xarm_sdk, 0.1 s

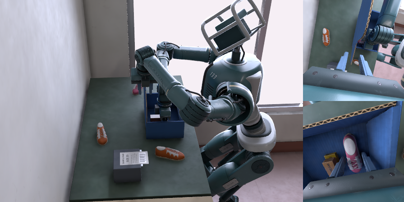R 331 83 30, 0 0 -100, -19 98 0, 50. L 402 193 285, 5 -33 -94, -99 -17 1, 33. Base. Camera 210 1481 1073, 11 -83 -54, -99 -13 0
right.set_servo_cartesian([330.9, 82.7, 29.6, 179.8, 0.0, -169.1])
right.set_gripper_position(388)
left.set_servo_cartesian([402.4, 192.8, 285.4, 179.6, -19.6, -80.1])
left.set_gripper_position(253)
base.move(0.0, 0.0, 0.0)

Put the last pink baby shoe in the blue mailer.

right.set_servo_cartesian([330.8, 82.7, 42.6, 179.8, 0.0, -169.1])
